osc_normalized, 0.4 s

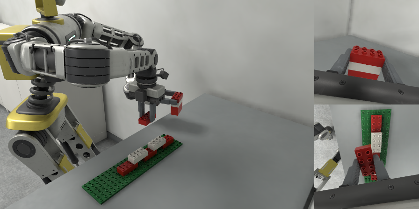R 386 -154 140, 1 0 -100, 86 -51 0, 30. L 503 25 125, 94 -35 0, -35 -94 0, 63. Base. Camera 410 -897 570, 1 89 -46, 100 -1 1

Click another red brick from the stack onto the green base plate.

[-0.310, -0.466, -0.193, -0.001, 0.003, -0.132, 0.99, 0.000, 0.000, 0.000, 0.000, 0.000, 0.000, 0.03, 0.000, 0.000, 0.000]
